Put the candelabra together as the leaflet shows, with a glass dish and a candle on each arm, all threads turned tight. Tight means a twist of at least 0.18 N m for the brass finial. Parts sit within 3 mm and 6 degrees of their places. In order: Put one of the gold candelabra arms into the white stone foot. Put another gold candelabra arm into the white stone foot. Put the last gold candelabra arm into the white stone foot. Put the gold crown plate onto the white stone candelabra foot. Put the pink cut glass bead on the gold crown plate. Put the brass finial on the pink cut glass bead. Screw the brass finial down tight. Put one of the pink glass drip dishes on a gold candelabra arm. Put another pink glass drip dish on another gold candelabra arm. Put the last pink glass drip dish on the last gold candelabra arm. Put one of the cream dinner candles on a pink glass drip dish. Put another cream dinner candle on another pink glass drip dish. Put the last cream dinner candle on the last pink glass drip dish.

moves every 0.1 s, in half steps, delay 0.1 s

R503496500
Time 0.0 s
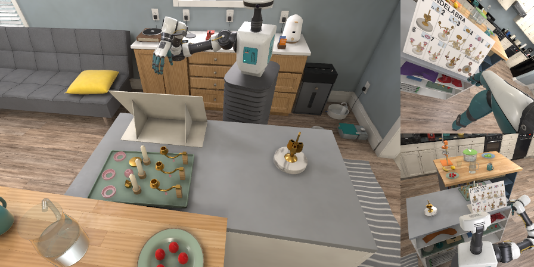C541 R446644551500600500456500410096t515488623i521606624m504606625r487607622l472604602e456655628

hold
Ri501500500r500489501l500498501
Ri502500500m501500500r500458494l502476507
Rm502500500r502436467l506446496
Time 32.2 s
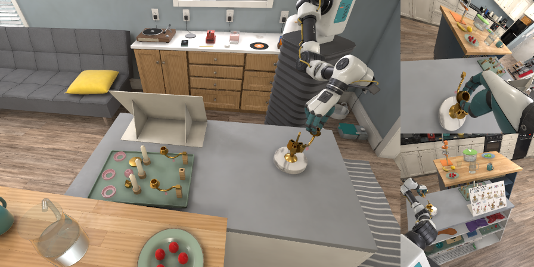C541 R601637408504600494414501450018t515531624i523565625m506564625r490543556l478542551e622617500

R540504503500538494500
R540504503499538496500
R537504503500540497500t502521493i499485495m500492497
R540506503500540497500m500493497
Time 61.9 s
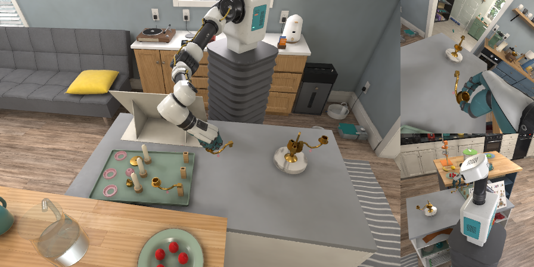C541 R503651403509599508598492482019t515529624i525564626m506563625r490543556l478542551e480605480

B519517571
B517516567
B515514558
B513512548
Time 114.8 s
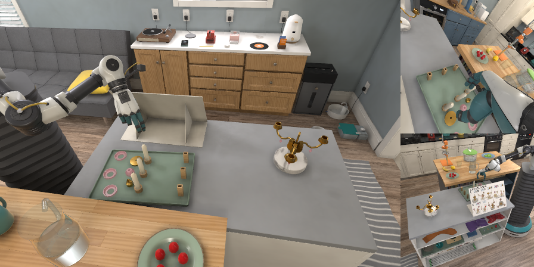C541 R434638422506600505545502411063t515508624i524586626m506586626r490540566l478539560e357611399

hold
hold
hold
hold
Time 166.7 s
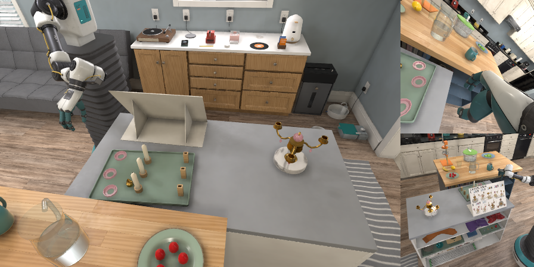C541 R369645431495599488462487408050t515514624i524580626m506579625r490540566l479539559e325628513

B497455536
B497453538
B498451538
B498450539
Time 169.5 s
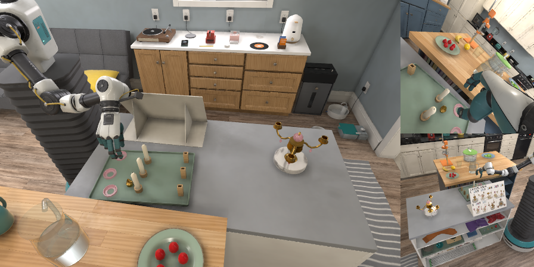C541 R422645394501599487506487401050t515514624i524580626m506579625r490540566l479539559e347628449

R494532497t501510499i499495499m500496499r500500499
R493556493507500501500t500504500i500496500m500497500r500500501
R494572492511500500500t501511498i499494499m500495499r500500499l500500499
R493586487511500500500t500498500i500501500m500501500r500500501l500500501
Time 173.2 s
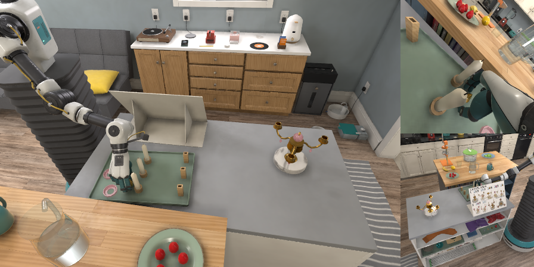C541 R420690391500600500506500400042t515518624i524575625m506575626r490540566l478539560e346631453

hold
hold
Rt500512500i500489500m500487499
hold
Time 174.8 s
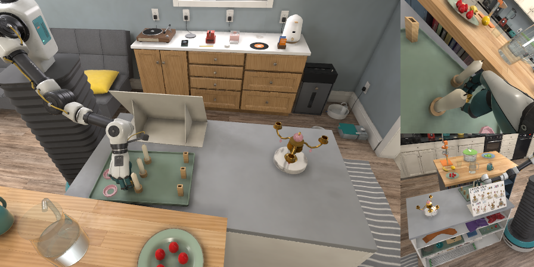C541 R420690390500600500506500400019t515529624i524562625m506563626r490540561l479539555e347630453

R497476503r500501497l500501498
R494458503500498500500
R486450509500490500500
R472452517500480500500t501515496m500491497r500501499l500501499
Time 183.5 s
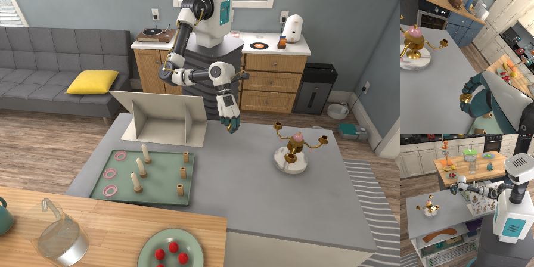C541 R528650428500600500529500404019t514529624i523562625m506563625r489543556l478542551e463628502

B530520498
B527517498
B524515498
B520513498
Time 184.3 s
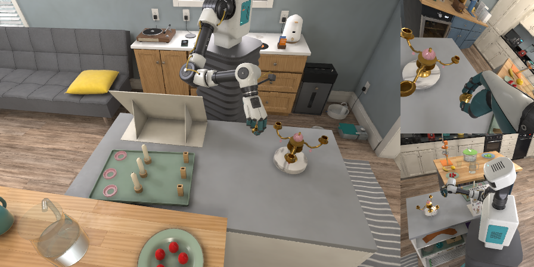C541 R551650424500600500528500404019t514529624i523562625m506563625r489543556l478542551e486628499

hold
hold
hold
hold
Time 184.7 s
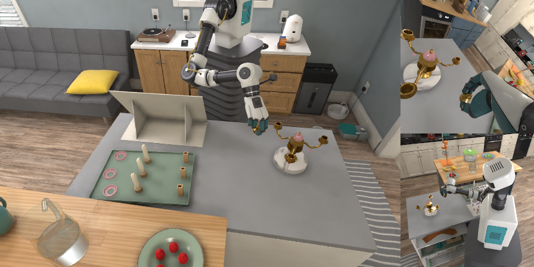C541 R552650424500600500528500404019t514529624i523562625m506563625r489543556l478542551e487628499

hold
R510494501500494500500
R514492500500486500500
R521490498500478500500
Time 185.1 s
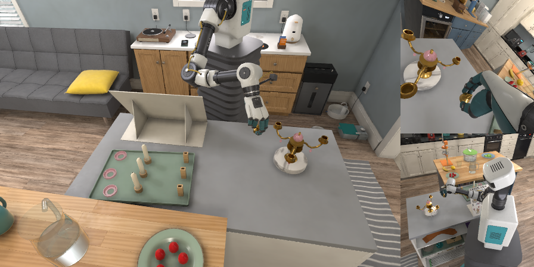C541 R552650424500600500529500404019t514529624i523562625m506563625r489543556l478542551e488628499

R527490498500470500500
R535488498499466499500
R538486498499462499500
R538486498500460500500
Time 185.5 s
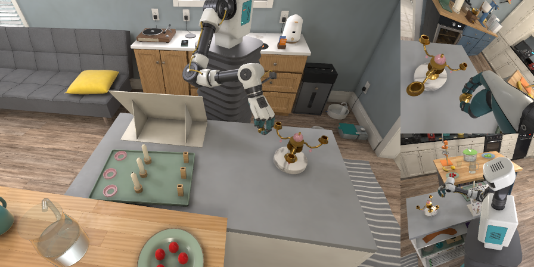C541 R557649424501600500547500412019t514529624i523562625m506563625r489543556l478542551e490628498

R537488497500460500500
R538488498499462499500
R538486498499462499500
R537486497500462500500
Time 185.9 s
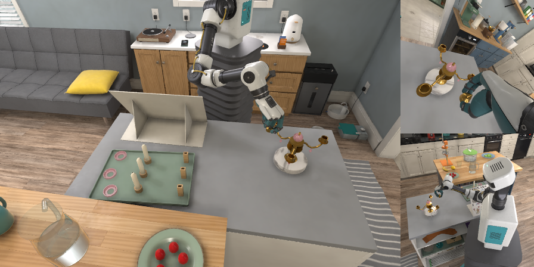C541 R564647423501600500567500426019t514529624i523562625m506563625r489543556l478542551e496628495

R537486497500460500500
R538488498500460500500
R538488498500460500500
R538486498500462500500
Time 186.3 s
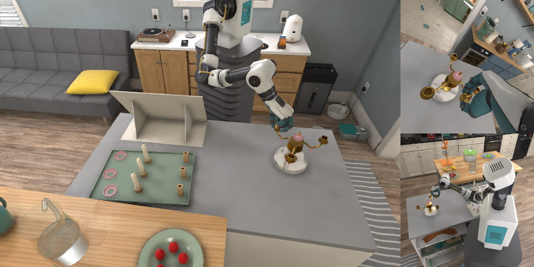C541 R572645422501600500587500450019t514529624i523562625m506563625r489543556l478542551e506626492

R537486497499462499500
R535486498499462499500
R537486500500462500500
R537486500500462500500
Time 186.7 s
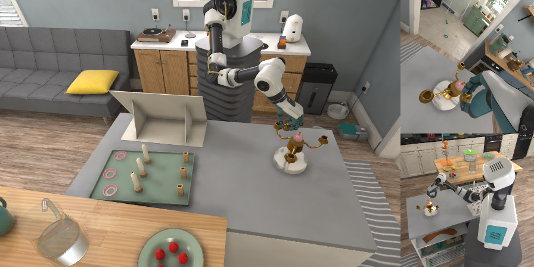C541 R579644421501600500596499472019t514529624i523562625m506563625r489543556l478542551e517623488

R538486498500460500500
R535486498500460500500
R535486498499462499500t502520494i499491497m500489495
R531492500499466499500
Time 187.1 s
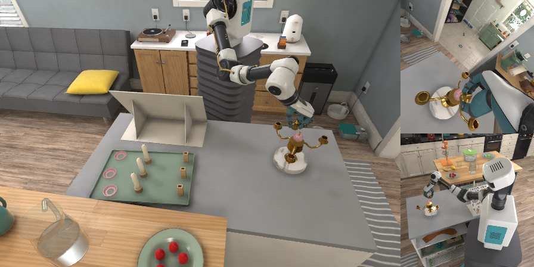C541 R588642420501600501600499503019t514529624i523562625m506563625r489543556l478542551e530616485

R527498501500472500500
R517512503499482501500
R507522504499492501500
R500518506
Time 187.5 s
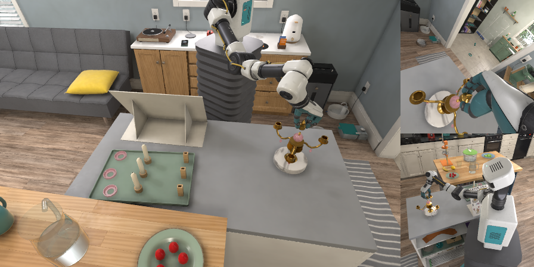C541 R593642420501600501597499522019t514528624i524562625m506563625r489543556l478542551e540607483

R499504504
hold
hold
hold
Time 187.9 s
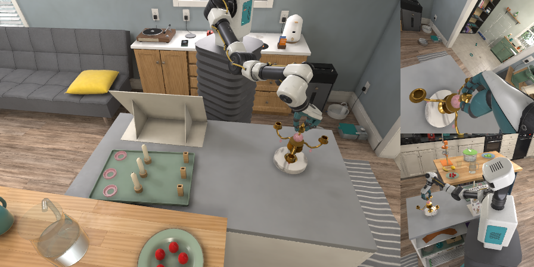C541 R593645420500600501597499523019t514528624i524562625m506563625r489543556l478542551e541608483

hold
hold
R497494506
hold
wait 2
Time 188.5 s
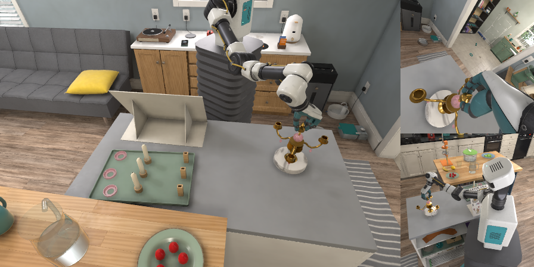C541 R593645420500600501597499523019t514528624i524562625m506563625r489543556l478542551e540608483

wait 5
R499502504
R499510504
R499514504
R500510503
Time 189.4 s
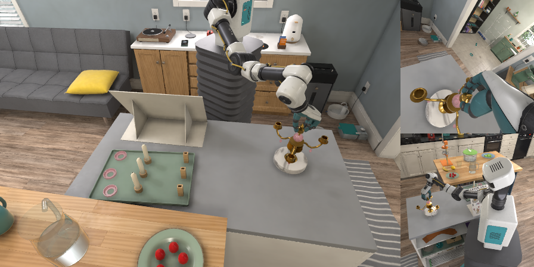C541 R593646420500600501597499523019t514528624i524562625m506563625r489543556l478542551e540608484

R500504503
hold
Rt503520494
hold
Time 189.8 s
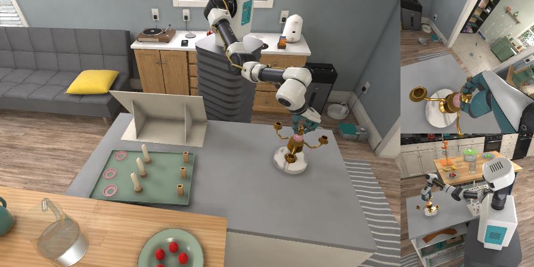C541 R593648420500600501597499523019t514528624i524562625m506563625r489543556l478542551e541608484

hold
R500498506
R500502506
hold
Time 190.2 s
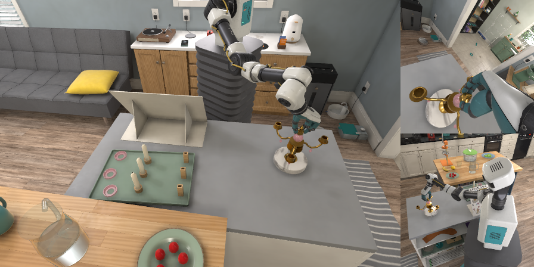C541 R593649420500600501597499523019t515528624i524562625m506563625r489543556l478542551e540609484

hold
R499498504499510501500t501519494i498493497
R499498504499526501500t501517495i499494498m500490496
R499498504499552501500t501515496m500491497
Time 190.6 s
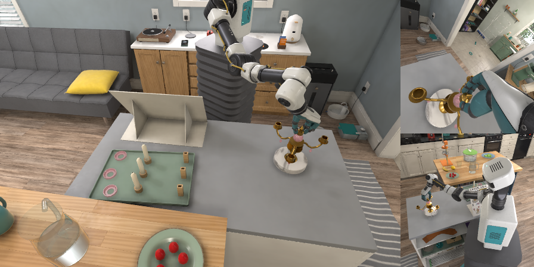C541 R593649420500600500598500519019t515528624i523562625m506563625r489543556l478542551e540610484

R499496504500574500500t501514496i499495498
R497498506500592500500m499492497
R499498504499604499500t502513497i499495499
R499498504500610500500t502512497
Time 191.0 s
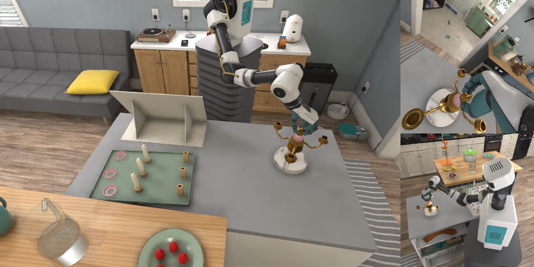C541 R593649420500600500594500467019t514529624i523563625m506564626r489543556l478542551e533623490

R499498504500612500500t503511497
R499498504499614501500i499494498
R499498504499614501500
R499498507500614503500t501510497
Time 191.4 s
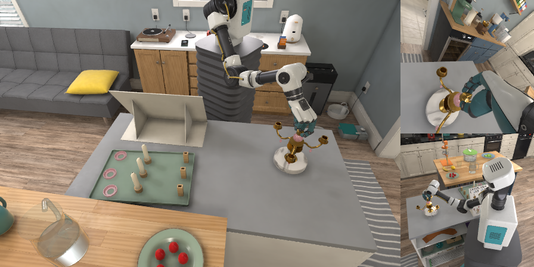C541 R593649419501600500544500410019t515529624i524563625m506564626r489543556l478542551e538632501

R499496507500614503500
R500496506500612503500t500509498
R500496506500614503500
R499496507500604503500
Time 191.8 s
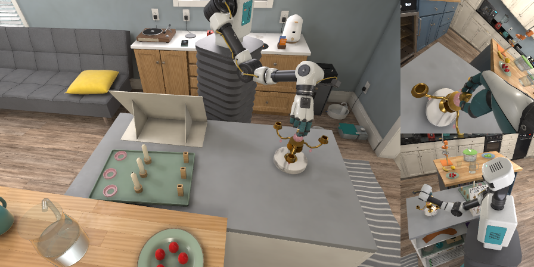C541 R593649419501600500477500403019t516529624i524564625m506564625r489543556l478542551e554628506

R499496507500584503500
R499496507501570501500
R499496507501562501500
R499496507500542500500
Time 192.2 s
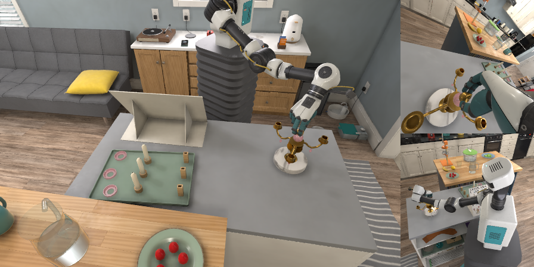C541 R593649419500600500422500438019t516529624i524563625m506563625r489543556l478542551e566613502

hold
hold
R499496507501500501500
hold
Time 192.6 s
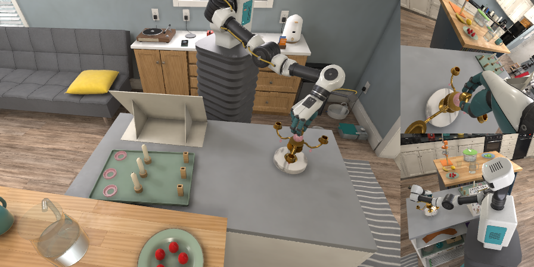C541 R593649419500600499414500448019t515529624i524563625m506563625r489543556l478542551e569606500

hold
hold
R499496507500486500500t500506498i499497499m500496498
R497496506500466500500t500501500i500499500m500499500
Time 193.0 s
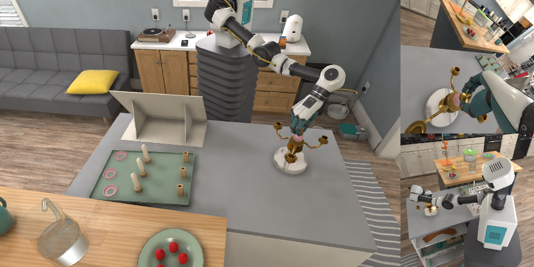C541 R593649419500600500415500448019t515529624i524563625m506563625r489543556l478542551e569605500

R497496506500444500500t500498500i500502500m500502500
R499496504501428501500t499496500i500504500m500504500
R499498504501416501500t499496500i500504500m500505500
R500498503500402500500i500503500
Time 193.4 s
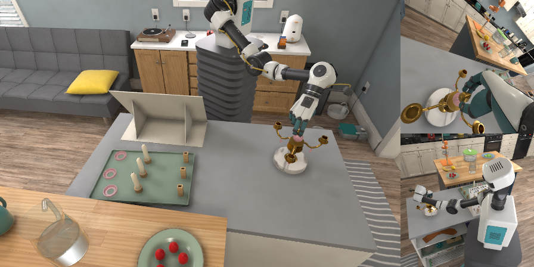C541 R593649419500600500442500418025t516526624i524567625m506566625r489543556l478542551e563618503

R499498501499392499500i500502500m500503500r500499502l500499501
R499496501499386499500r500498506l501498506
R499494501500386500500r500499504l500499504
R500494503500386500500i500501500r501497504l501499503
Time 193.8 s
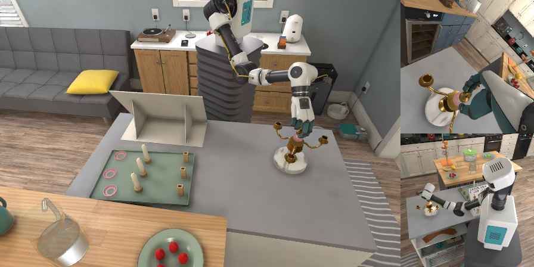C541 R593649419500600500513500401031t516523625i524569625m506570625r490541559l478540554e549631505

R500496503500384500500r501498504l501499503
R500496503500386497500
R500494503501386499500t499501500r500500502
R500494503503392497500r500500502l500500502
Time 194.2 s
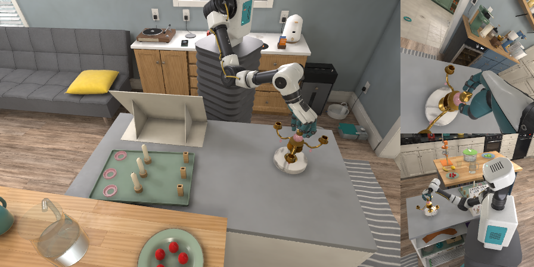C541 R593649419499600499580500440031t516523625i524570625m506570625r491539564l479539557e535630497

R500494503503396497500
R500494503503414497500r500501501
R500494503501434499500r499501501l500500501
R499494504500444500500
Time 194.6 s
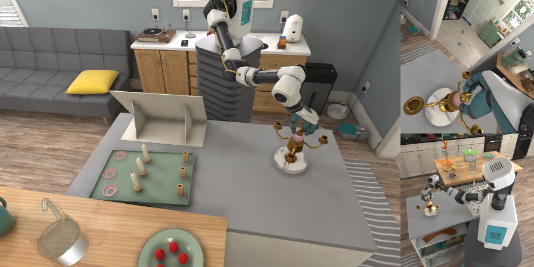C541 R593649419500600500600500502031t515524625i524570625m506570625r491540565l479539559e535618487

R500496506500448500500
R500494506500462500500
hold
hold
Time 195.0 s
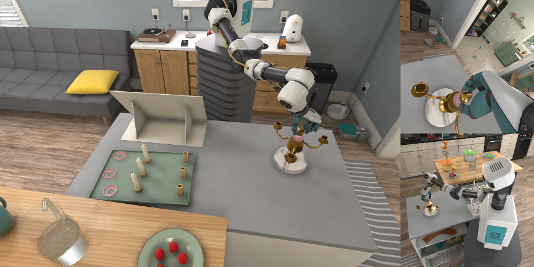C541 R593649419500600500595500531031t515524625i524570625m506570625r490540566l479539560e543604483

hold
hold
R499496504500508500500t500504500i500496500m501496500
R499496504500516500500t500506500i500495500m501495500
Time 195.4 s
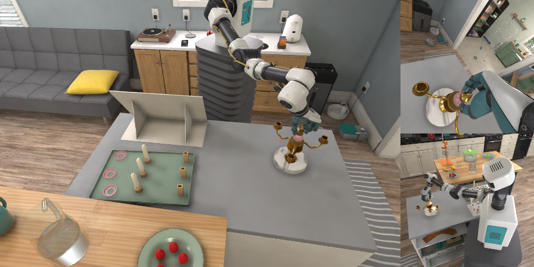C541 R593649419500600500595500532031t515524625i524570625m506570625r490540566l479539560e544603483

R499496504500536500500i500495500m500495500
R499496504499554499500t500505500i500495500m500495500
R500496506499566499500t501502499i499499499m500499499
R500496506500578500500t502506498i499497499m500497498r500500499l500500499
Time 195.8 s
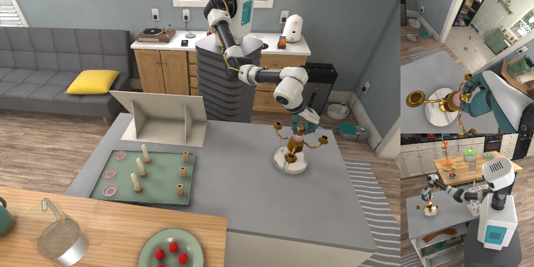C541 R593649419500600500600500504022t514528625i524565626m506565626r490540566l478539560e537614485

R499496504500592500500t502510497i499496499m500495498r500500497l501500497
R501498504500600500500t502511497i499494499m499494498
R501496504500602500500m499493498r500500497l501501497
R500496503500602500500r500500497l501501497
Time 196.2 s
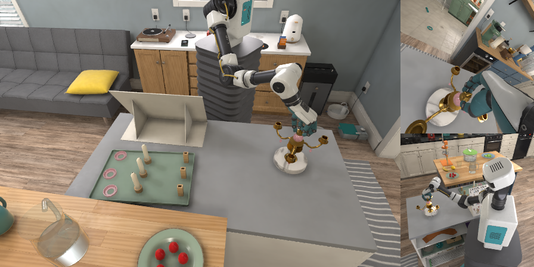C541 R593649419500600500583500444020t515530624i524565625m506565625r490540563l479539557e532627494

R500496503499604501500m500494498
R500496503499604501500t501510497r500500497l500500498
R500496503499604501500r500501497l500500498
R500496503500602503500
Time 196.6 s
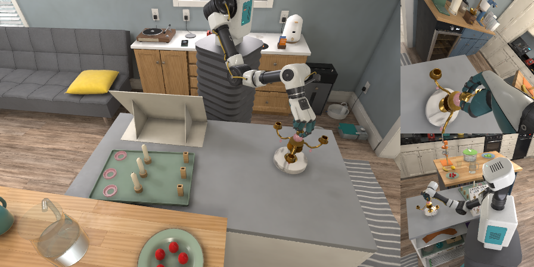C541 R593649419501600500534500406019t515530624i524565625m506564625r490540561l479540555e542632503

R500496503500602503500t500510497m500495498r500501497l500501498
R499496501499602501500
R497496503499600501500
R497496503499588501500r500501499l500501499
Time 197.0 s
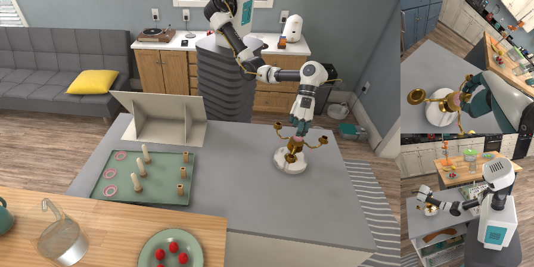C541 R593649419500600500456500410019t515529624i524564625m506564625r490541557l478541552e557625505

R497494503500574500500
R499496504500564500500
R499496504500548500500m500496499r500502499
R497494506500524500500
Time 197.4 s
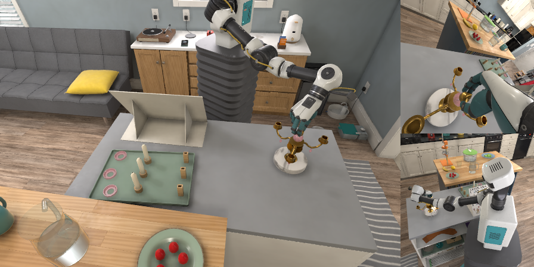C541 R593649419500600500420500440019t515529624i524564625m506564625r490542556l478542551e567610501

hold
hold
R497496503500484500500t500508498i499497499m500497499
R497496503500466500500t500503500i500499500m500499500
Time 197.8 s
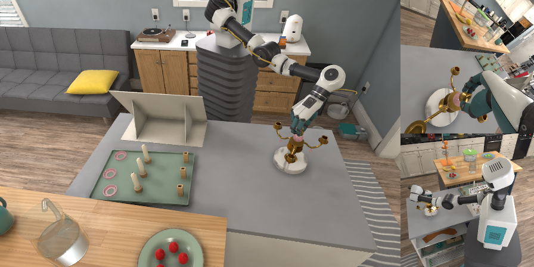C541 R593649419500600500415500448020t515529624i524564625m506564625r490543556l478542551e569605500

R496496504500444500500t500499500i500501500m500501500
R499496504500428500500t500497500i500503500m500504500
R499498504500416500500t499496500i500504500m500505500
R500498503500404500500
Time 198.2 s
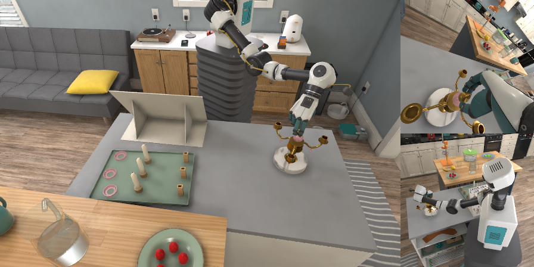C541 R593649419500600500442500418025t515526624i524566625m506566625r490543556l478542551e563618503

R500498503500392500500t500499500i500503500m500503500r500499502l500499501
R500496503499386499500t500499500r500498504l501498503
R500496503499384499500r500496505l501498506
R500494503499386499500r500498506l500500504
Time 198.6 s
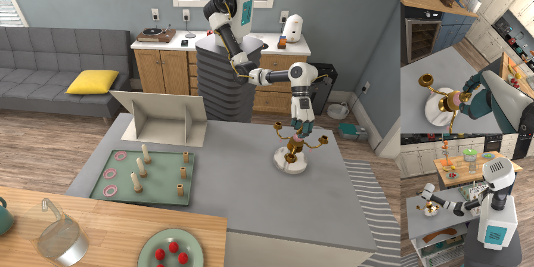C541 R593649419499600500513500401030t515524624i524569625m506570625r490542558l478540553e549631505

R500494503501384499500r500500504l500500502
R501494504501386499500r500501503l500500502
R500496503501386499500r500500502
R500496503501392499500r500500502
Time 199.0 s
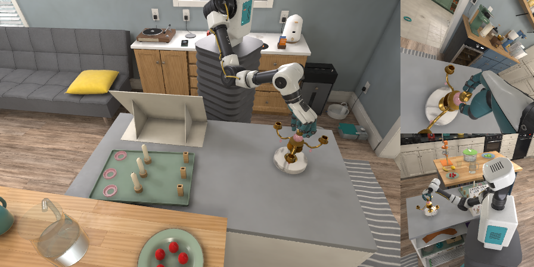C541 R593649419499600500580501440031t515524624i524570625m506570625r490541564l478540557e535630497

R500494503503398497500r500500502l500500502
R501494504501414496500
R501494504500432497500
R500496503501444499500
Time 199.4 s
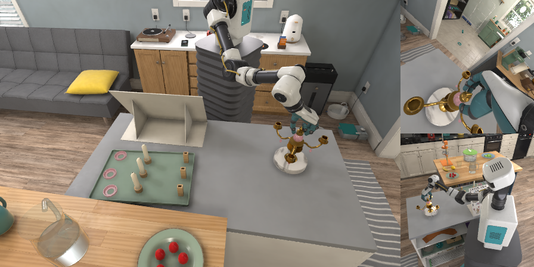C541 R593649419500600500600500502031t515524624i524570625m506570625r490541566l478540559e535618487

R500494503500448500500
R500494506500462500500
R500494508500482500500
Rl501499500
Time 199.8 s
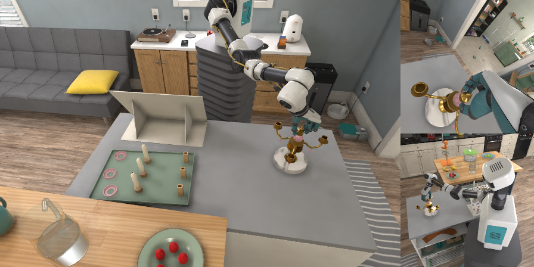C541 R593649419500600500595500532031t515524624i524570625m506570625r490541566l478540559e543605483

hold
R497496503
hold
hold
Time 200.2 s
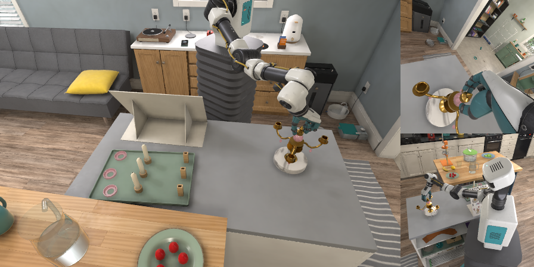C541 R593649419500600500595500532031t515524624i524570625m506570625r490541566l479539559e543604483

R501496504500506500500t500505500i500495500m500495500
R500496506500516500500
R499496504499536501500t500505500i500495500m500495500
R497496506500554500500t500499500i500494500m500495500
